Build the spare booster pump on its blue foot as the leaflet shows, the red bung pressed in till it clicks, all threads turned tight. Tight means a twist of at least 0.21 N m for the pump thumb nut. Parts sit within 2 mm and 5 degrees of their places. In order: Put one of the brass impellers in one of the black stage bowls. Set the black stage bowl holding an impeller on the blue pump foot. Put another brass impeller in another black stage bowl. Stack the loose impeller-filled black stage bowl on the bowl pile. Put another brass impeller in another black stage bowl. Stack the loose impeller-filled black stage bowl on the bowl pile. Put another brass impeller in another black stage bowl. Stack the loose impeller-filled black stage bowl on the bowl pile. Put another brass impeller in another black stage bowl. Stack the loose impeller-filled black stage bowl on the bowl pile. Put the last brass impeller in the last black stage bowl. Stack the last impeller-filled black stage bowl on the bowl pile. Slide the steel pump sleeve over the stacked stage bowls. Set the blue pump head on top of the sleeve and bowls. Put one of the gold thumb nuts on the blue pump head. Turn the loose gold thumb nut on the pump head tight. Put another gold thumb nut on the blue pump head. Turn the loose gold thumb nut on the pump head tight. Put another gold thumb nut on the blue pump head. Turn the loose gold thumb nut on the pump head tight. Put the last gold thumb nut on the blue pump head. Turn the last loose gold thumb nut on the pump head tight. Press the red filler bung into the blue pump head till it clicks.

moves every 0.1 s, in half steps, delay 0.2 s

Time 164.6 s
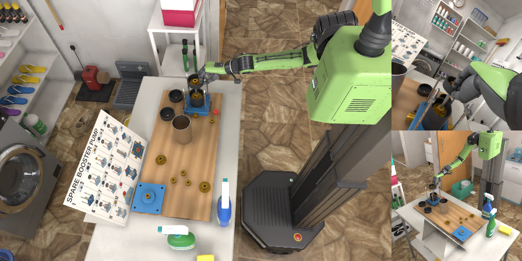C557 R492742475451587504416451526001t515539624i524555625m506555625r490543555e610710475

hold
hold
hold
hold
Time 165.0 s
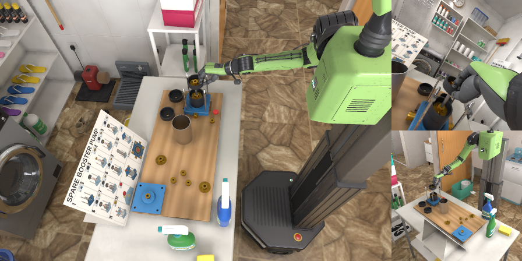C557 R492743475451587504416452525001t515539624i524555625m506554625r490543555e610710475

R499500498
R497500499
R497498499
hold
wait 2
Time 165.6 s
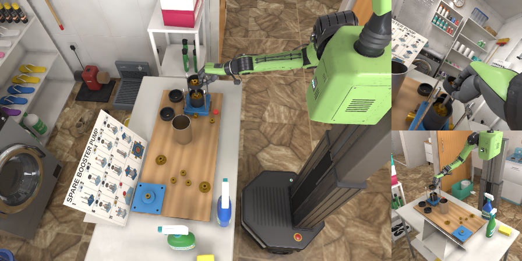C557 R492743475451587504416451526001t515539624i524555625m506554625r490543555e610711474

R500508500501498502500
R501514502501496502500
R501516502
R500516500501498502500
R499516498
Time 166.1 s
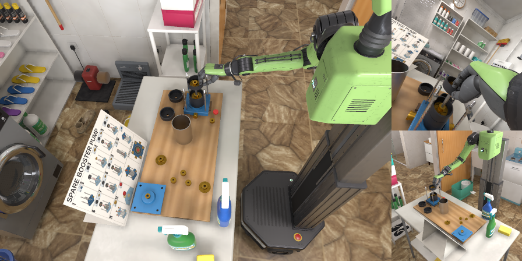C557 R492745475450587504416451524001t515539624i524555625m506555625r490543555e610711474

R500514500
R500510500
R500508500
hold
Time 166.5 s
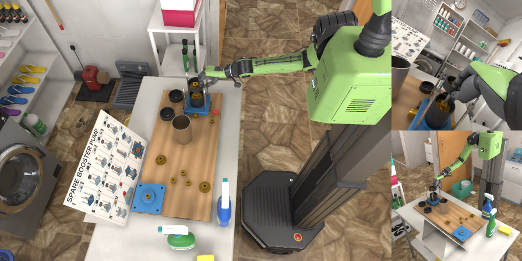C557 R492748475450586504416450523001t515539624i524555625m506554625r490543555e610712472

hold
hold
R499516498
R496534497499502498500t500509497i499495498m499495498
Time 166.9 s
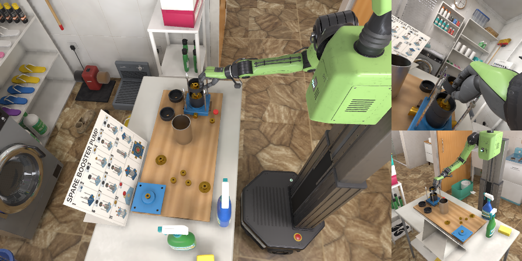C557 R492749476450586503416450523001t515539624i524555625m506554625r490543555e610712472

R496544497
R496546497499502498500
R499538498
R499526498
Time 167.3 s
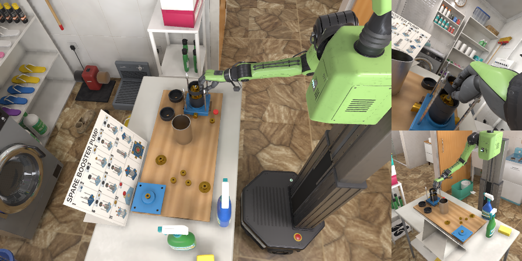C557 R492756475450587504416451524001t515539624i523554625m506554625r490543555e609715468

R500516500
R500510500
hold
hold
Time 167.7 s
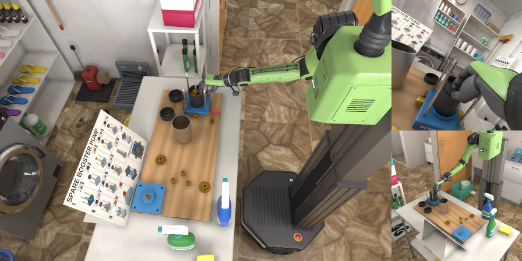C557 R492762475451587503416452525000t515539624i523554625m506554625r490543555e607717464

Rt500507498i499496499m500497499
Rt500502499i500499499m500499499
Rt500499500i500501500m500501500
Rt500498500i500502500m500502500
Rt500497500i500503500m500503500
Rt500496500i500504500m500504500
hold
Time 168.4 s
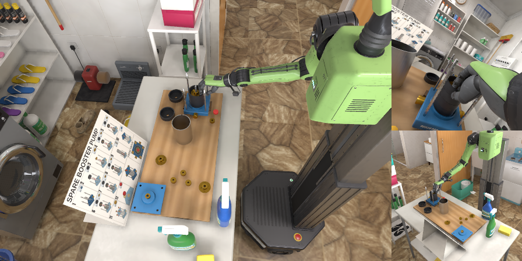C557 R492763475451587503416452525003t515537624i523555625m506555625r490543555e607717464

Rt500499500m500503500r500499502
Rt500499500i500502500r500499505
Rr500499505
Rr500499505
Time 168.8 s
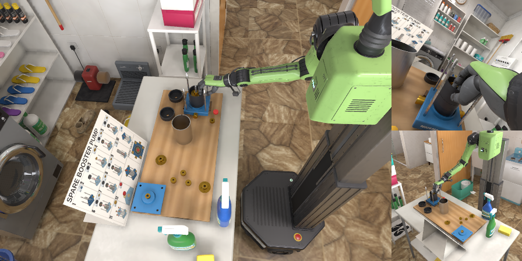C557 R491763475451587503416452525011t515533624i523559625m506559625r490543556e607717464

Rr500499505
Rr500499505
R500498500m501501500
R502484499
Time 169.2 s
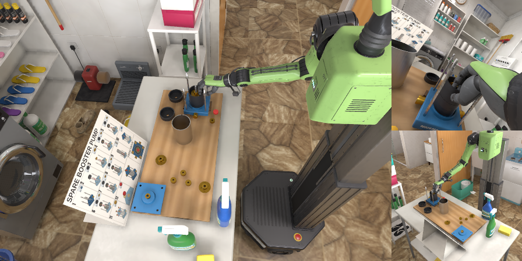C557 R491763475451587503416452525012t515533624i523561625m506560625r490541562e607717464

R505468497
R515450495500498500500
R526442494500496500500
R528450493500494500500
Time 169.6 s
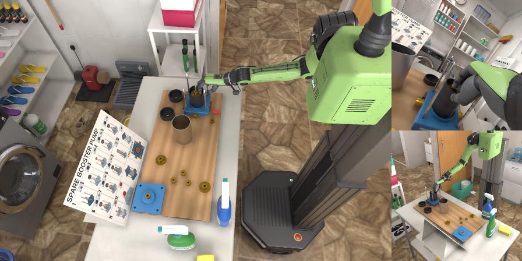C557 R492759475451587503416452525013t515533624i523561625m507561625r490540566e608716466

R520464495500494500500
R511478495
R504488496500498500500
hold
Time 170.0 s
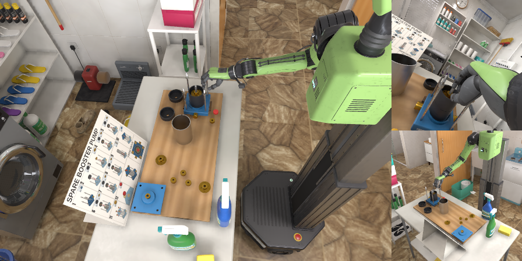C557 R497748474451587502415452521013t515533624i523561625m507561625r490540566e615709474

hold
hold
Rt500499501i500502501m500499500
Rt500489502i500513503m499494496
Rt499474503i498529503m498482476
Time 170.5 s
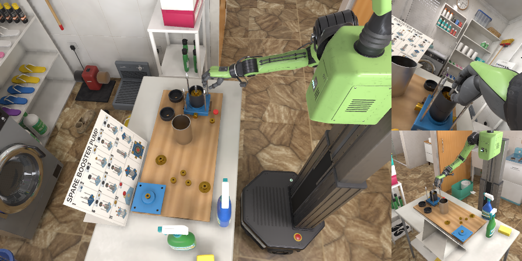C557 R498747473451587501415452521013t515533624i523561625m507561625r490540566e615709475

R500500500t500462499i495537499m499482460
Rt500465497i495532496m500491459
Ri494518495m501499476
Rm501500491
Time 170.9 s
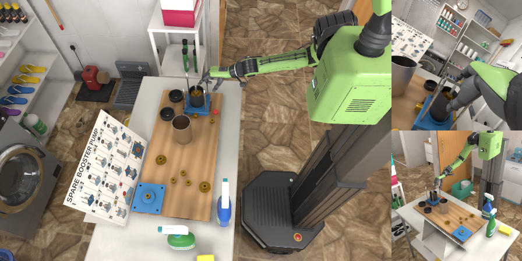C557 R498747473451587501415452521050t514503627i520594627m505542593r490540566e615709475

Rm501501495
Ri499503499
R500492500t500508501i499492500
R500478500t500511502i499488501
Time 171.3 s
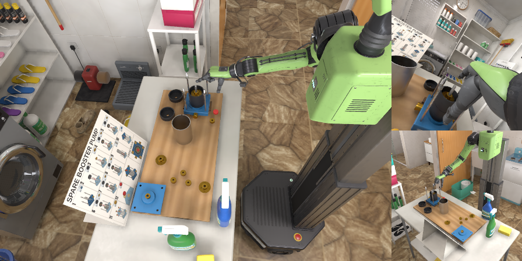C557 R498747473451587501415452521070t515488623i516603625m506544575r490540566e615709475

R500468500t500514501i499487501
R500468500t500512500i500488500
R502478499t500510500i500489500
R501490497t500511500i500490500
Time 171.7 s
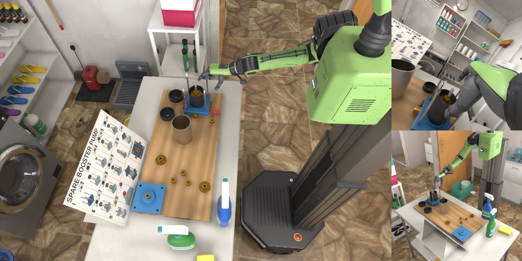C557 R497743473451587501415452521052t515501625i515591626m507544574r490540566e615707478

R499498498t500511500i500489500
Rt500510500i500489500
Rt500509500i500494500
R500500500t500499500i500497500
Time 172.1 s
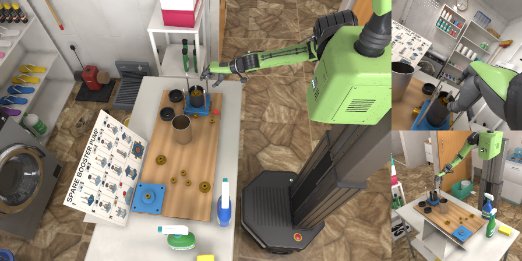C557 R498740473451587501415452521032t515514625i515577626m507544574r490540566e615705479

Rt501504499i501492499m500500499r500500499 B500500503
Rt500504500i500498500m499500500r500500501 B500500512
Rt500505499i500496499r499500500 B500500525
Rt500501500i500503500m500500501r500500501 B500500539
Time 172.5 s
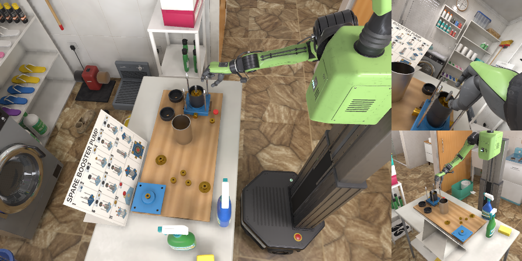C557 R497740473451587501415452521023t515519624i515569625m507544574r490540565e615705480

R498500496t500501500i500502500 B500500552
B500500562
B500500569
Rt500501500 B500500573
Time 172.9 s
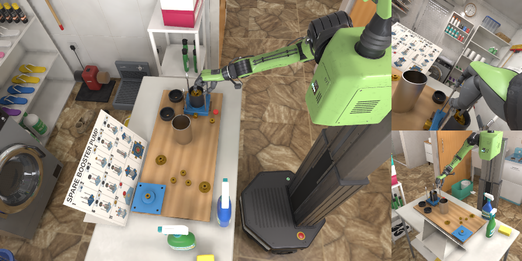C557 R485741454451587494413452507020t515522624i515570625m506544574r490540566e600705479

R499500498 B500500575
B500500574
B500500571
B500500565
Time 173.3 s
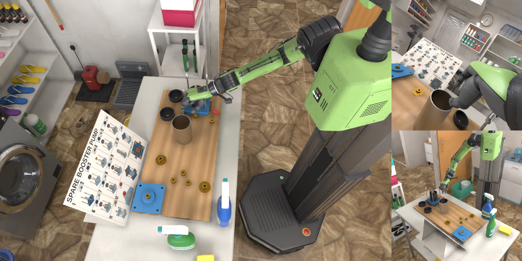C557 R473741429453587484413452491019t515523624i515570625m506544575r490540566e584706476

B500500556
B500500544
R501498502 B500500531
B500500518
